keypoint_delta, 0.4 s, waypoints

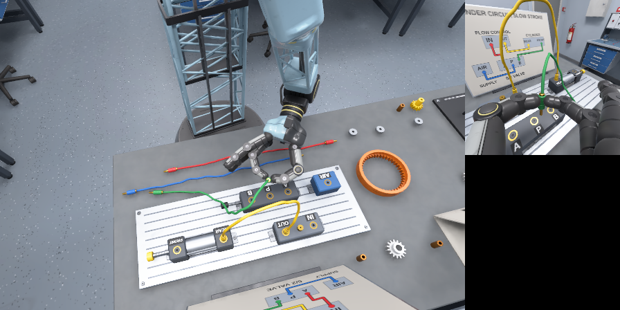R 84 634 298, -36 34 -87, -92 0 38, 4, tips 0 -16 158, 30 108 169, 0 12 160, -30 108 169. Base. Camera 781, -1 86 51, 100 2 0

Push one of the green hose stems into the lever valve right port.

R449540486514469487521469480t500512493i500497502m500480487r500497502 B500500500
